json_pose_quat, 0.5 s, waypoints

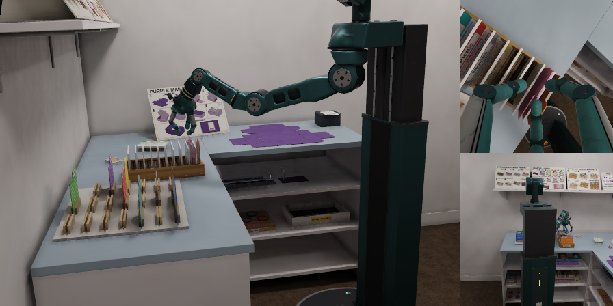R 516 -516 181, -6 -34 -94, -100 9 3, 33, tips 0 -26 152, 21 12 152, -21 12 152. Base. Camera 1013 1423 603, -32 -91 -26, -94 34 -4
{"arm": {"position": [0.516, -0.516, 0.181], "rotation": [0.138, 0.667, -0.725, 0.107], "gripper": 0.033, "thumb": [0.000, -0.026, 0.152], "index": [0.021, 0.012, 0.152], "middle": [-0.021, 0.012, 0.152]}, "base": [0.000, 0.000, 0.000]}

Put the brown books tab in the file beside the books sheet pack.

{"arm": {"position": [0.620, -0.350, 0.191], "rotation": [0.230, 0.795, -0.557, 0.071], "gripper": 0.035, "thumb": [0.000, -0.025, 0.153], "index": [0.023, 0.013, 0.152], "middle": [-0.022, 0.013, 0.152]}}
